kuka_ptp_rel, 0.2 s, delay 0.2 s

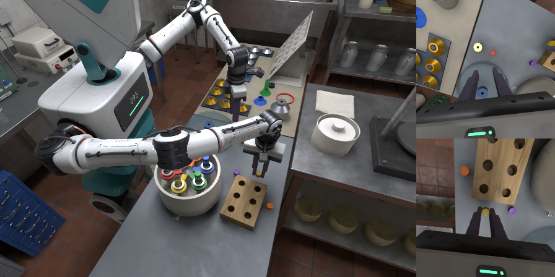R joints 99 -5 -116 46 116 -78 145, 575 1 917, 0 0 -100, -99 17 0, 21. L joints 124 41 -122 105 113 -77 77, 444 208 1002, -1 0 -100, 39 -92 0, 39. Torso joints 367. Base. Camera 537 -521 1654, -19 65 -73, 97 23 -4

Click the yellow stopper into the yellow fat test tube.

R: PTP_REL {A1 4.78, A2 2.85, A3 2.76, A4 4.44, A5 0.67, A6 -4.02, A7 -1.89}
R: GRIP(10.2)
L: PTP_REL {A1 -1.44, A2 -2.15, A3 1.37, A4 -1.25, A5 0.02, A6 0.03, A7 -3.80}
